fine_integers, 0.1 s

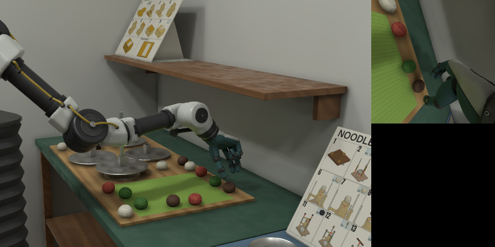R 554 -566 78, 4 -39 -92, 100 8 1, 52, tips 15 13 124, 24 80 126, 6 80 125, -10 40 66, -21 39 60. Base. Camera -646 -1321 540, 77 60 -22, 61 -79 1
55401,-56577,7823,19091,20696,-3832,5226,1486,1313,12423,2403,8043,12581,631,8034,12545,-1007,3990,6582,-2100,3880,5981,0,0,0

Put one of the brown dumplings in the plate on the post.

55383,-56507,4921,19104,20701,-3808,4199,1486,1796,12422,2404,7454,12582,631,7551,12544,-1013,3999,6575,-2083,3920,5970,1,-7,1
